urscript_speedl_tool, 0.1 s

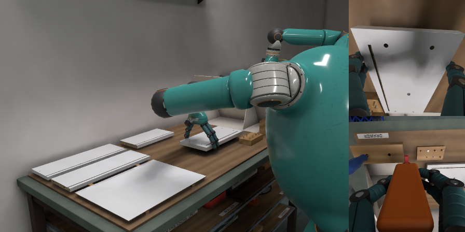R 428 232 1468, -10 99 7, -64 -1 -77, 35, tips 0 -27 145, 12 26 146, -12 26 146. L 102 432 1300, 12 98 14, -75 0 66, 126, tips 0 77 144, 12 -78 144, -12 -77 145. Base. Camera 480, -1 24 97, 100 3 0

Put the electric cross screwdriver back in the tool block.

speedl(in_tool([0.005, -0.165, 0.027, 0.00, 0.00, 0.00]), a=5) # right
rq_move(214) # right
set_thumb([0.000, 0.000, 0.000]) # right
set_index([0.000, 0.000, 0.000]) # right
set_middle([0.000, 0.000, 0.000]) # right
speedl(in_tool([0.129, 0.018, -0.028, 0.02, 0.02, 0.00]), a=5) # left
rq_move(7) # left
set_thumb([0.000, 0.000, 0.000]) # left
set_index([0.000, 0.000, 0.000]) # left
set_middle([0.000, 0.000, 0.000]) # left
set_base([0.000, 0.000, 0.00])
